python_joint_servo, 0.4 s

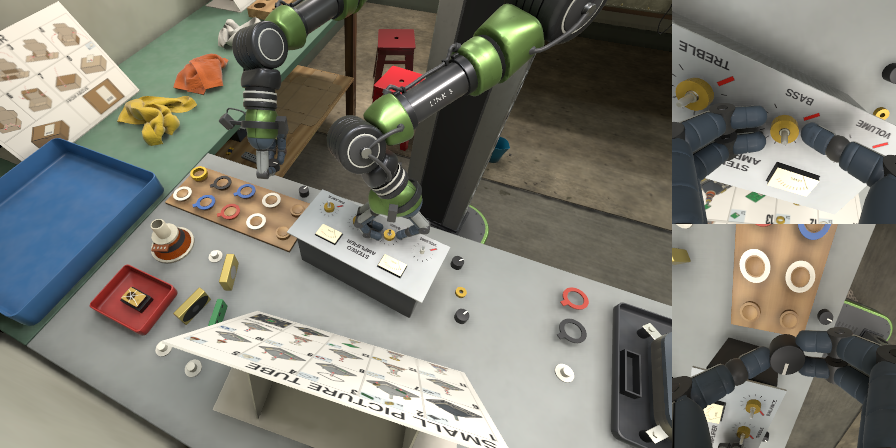R joints 8 -7 94 26 -55 139, 483 -230 166, 0 0 -100, -90 -43 0, 17, tips 0 -17 129, 12 17 130, -12 17 130. L joints -31 20 53 -26 -104 -39, 481 46 118, 1 0 -100, -34 94 -1, 26, tips 0 22 130, 12 -21 130, -12 -21 130. Torso joints 834. Base. Camera 852 185 703, -48 -34 -81, -54 84 -4
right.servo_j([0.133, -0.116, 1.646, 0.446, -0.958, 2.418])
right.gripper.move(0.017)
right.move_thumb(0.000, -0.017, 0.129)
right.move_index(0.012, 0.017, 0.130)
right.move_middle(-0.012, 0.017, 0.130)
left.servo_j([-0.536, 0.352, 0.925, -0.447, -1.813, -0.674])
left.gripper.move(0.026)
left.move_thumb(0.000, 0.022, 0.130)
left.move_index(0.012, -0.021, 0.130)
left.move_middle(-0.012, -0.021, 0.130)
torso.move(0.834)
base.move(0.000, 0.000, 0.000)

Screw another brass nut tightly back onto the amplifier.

right.servo_j([0.133, -0.117, 1.647, 0.445, -0.959, 2.418])
right.gripper.move(0.002)
right.move_thumb(0.000, -0.007, 0.125)
right.move_index(0.012, 0.006, 0.123)
right.move_middle(-0.012, 0.006, 0.124)
left.servo_j([-0.401, 0.425, 0.811, 0.117, -1.918, 0.182])
left.move_index(0.012, -0.021, 0.131)
left.move_middle(-0.012, -0.020, 0.130)
